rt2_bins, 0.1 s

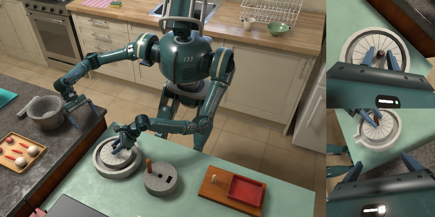R 505 -320 150, 17 63 -76, 97 -26 0, 110. L 563 -133 86, 41 -59 -70, -82 -57 0, 36. Base. Camera 1155 464 1076, -64 -35 -68, -44 90 -5

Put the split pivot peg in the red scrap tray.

0 128 128 128 128 128 128 0 128 127 127 128 128 128 173 128 128 128
